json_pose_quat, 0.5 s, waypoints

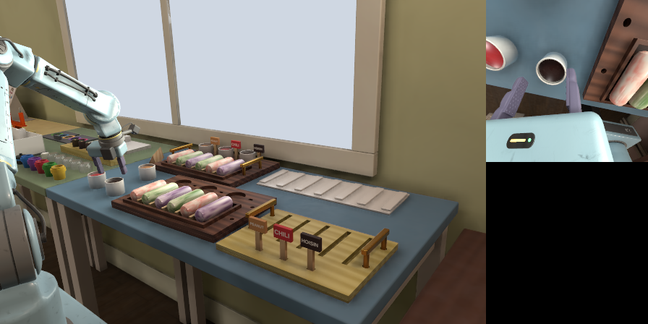R 506 368 76, 24 10 -96, 43 -90 1, 66. Base. Camera -89 -628 415, 72 63 -29, 65 -76 -5
{"arm": {"position": [0.506, 0.368, 0.076], "rotation": [0.023, -0.966, -0.222, -0.131], "gripper": 0.066}, "base": [0.000, 0.000, 0.000]}

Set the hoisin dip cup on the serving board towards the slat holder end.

{"arm": {"position": [0.504, 0.372, 0.031], "rotation": [0.028, -0.965, -0.225, -0.133]}}
